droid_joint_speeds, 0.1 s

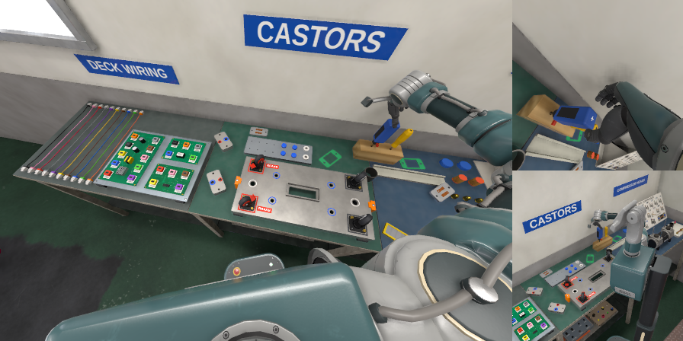R joints 75 76 -87 76 43 -59 34, 535 -631 241, -22 -45 -87, 90 -44 0, 62, tips 15 8 124, 21 86 125, 4 85 125, -13 87 122, -27 84 111. Torso joints 795. Base. Head -10 60. Camera 126 -12 719, 49 -9 -87, -17 -98 0

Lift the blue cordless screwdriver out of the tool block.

[-0.13, 0.06, -0.04, 0.07, -0.04, 0.23, 0.01, 0.35, 0.000, 0.000, 0.000, 0.000, 0.000, 0.000, 0.000, 0.000, 0.000, 0.000, 0.000, 0.000, 0.000, 0.000, 0.000, 0.000, 0.000, 0.000, 0.00, 0.00, 0.00]
